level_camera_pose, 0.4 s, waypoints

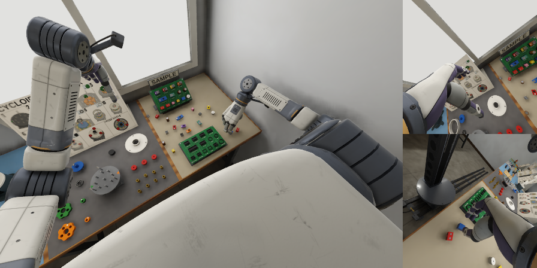R 151 631 414, 0 100 0, -66 0 -75, 25, tips 15 27 124, 24 67 125, 6 66 125, -10 40 66, -21 39 60. L -314 355 396, 0 100 0, 53 0 -85, 96, tips 15 12 123, 21 -106 124, 4 -106 125, -13 -107 122, -28 -104 102. Base. Camera 690, 0 86 52, 100 0 0
R538658354500600500434500425025t500500500i500500500m500500500r500500500l500500500 L422589349500600500553500415096t500500500i500500500m500500500r500500500l500500500 B500500500

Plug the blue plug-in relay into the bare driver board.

R539660355501600500435500424025
